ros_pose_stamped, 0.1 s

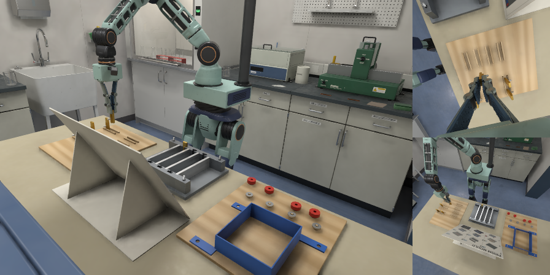R 491 -138 159, 1 0 -100, 100 0 1, 7. Base. Camera 1093 862 521, -71 -58 -40, -64 77 3
pose: {position: {x: 0.4914, y: -0.1380, z: 0.1593}, orientation: {x: 0.708, y: 0.707, z: 0.003, w: 0.003}}
gripper: {position: 0.0069}
base: {forward: 0.0000, left: 0.0000, turn_left: 0.000}

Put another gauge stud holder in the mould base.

pose: {position: {x: 0.4752, y: -0.0748, z: 0.1603}, orientation: {x: 0.707, y: 0.707, z: 0.003, w: -0.001}}
gripper: {position: 0.0002}
base: {forward: -0.0002, left: 0.0000, turn_left: 0.000}
